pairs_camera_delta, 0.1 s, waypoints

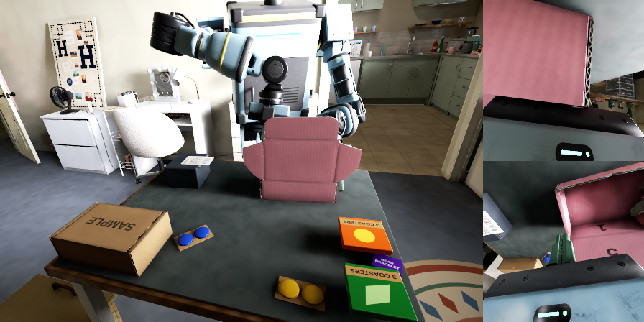R 68 -43 705, -10 96 26, 98 14 -14, 0. L 262 74 690, -7 94 -34, 98 0 -21, 32. Base. Camera 419, -6 -90 -43

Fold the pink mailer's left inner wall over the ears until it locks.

R: position x=+0 y=+1 z=-1 rotation rx=+0.2 ry=+0.0 rz=-0.1 grip=+5 | L: position x=+0 y=+0 z=+0 rotation rx=-1.7 ry=-0.2 rz=+0.3 | base forward=-1 left=+0 turn_left=+0.0
